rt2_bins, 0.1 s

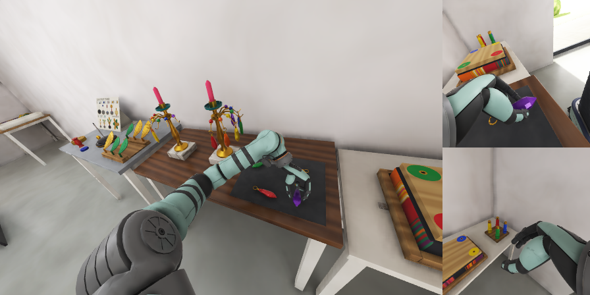R 410 -401 481, 45 35 -82, 62 -78 0, 36, tips 12 15 105, 18 63 106, 4 64 106. L 499 199 51, -41 -23 -88, -49 87 -1, 11, tips 13 -22 104, 13 -54 105, 5 -37 55. Base. Head 52 27. Camera 186 71 512, 42 70 -58, 76 -62 -20

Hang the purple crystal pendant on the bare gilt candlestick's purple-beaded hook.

0 128 128 128 128 128 128 140 128 128 128 128 128 128 128 128 128 116 142 132 130 126 139 255 128 127 128 128 129 128 128 128 127 128 128 128 128 128
